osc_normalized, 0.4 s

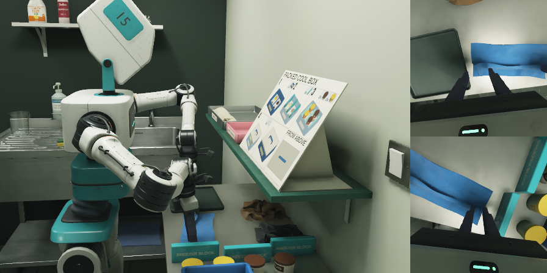R 346 -184 33, 14 2 -99, 18 -98 0, 25. L 356 52 65, 5 0 -100, 4 -100 0, 60. Base. Camera 259 -1348 673, 10 97 -24, 99 -10 1

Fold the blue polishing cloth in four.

[0.019, -0.007, 0.267, 0.000, 0.000, 0.000, 0.57, 0.063, 0.038, 0.172, 0.000, 0.000, 0.000, 0.07, 0.000, 0.000, 0.000]
